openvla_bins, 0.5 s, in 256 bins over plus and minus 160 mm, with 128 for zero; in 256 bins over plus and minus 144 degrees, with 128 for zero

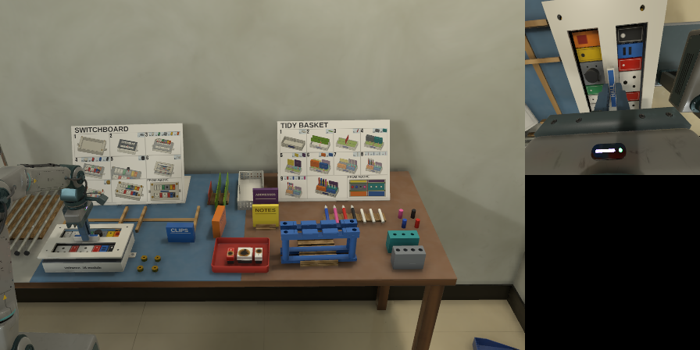R -565 192 1538, 3 84 54, -1 54 -84, 11. Base. Camera 1064, -2 -84 -54

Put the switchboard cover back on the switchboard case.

128 132 130 128 128 128 0 128 128 128
